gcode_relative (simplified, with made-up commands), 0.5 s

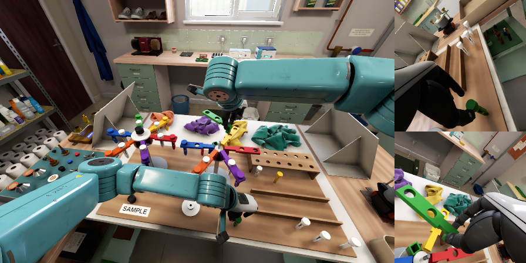R 527 -46 329, 6 1 -100, 80 -60 4, 3, tips 22 34 124, 22 59 126, 7 45 62. L 331 -102 105, 0 0 -100, -38 92 0, 17, tips 15 -24 124, 16 -69 125, 6 -43 74. Base. Head 8 41. Camera 132 12 631, 75 10 -65, 14 -99 0

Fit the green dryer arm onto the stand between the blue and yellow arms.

T1 G91 G1 X4.9 Y35.4 Z-32.1 A1.2 B0.2 C-19.1 S0.0
T1 M100 (thumb) 1.1 -0.7 -0.7
T1 M100 (index) -0.3 -0.1 0.1
T2 G91 G1 X0.0 Y0.0 Z0.0 A0.0 B0.0 C0.0 S17.5
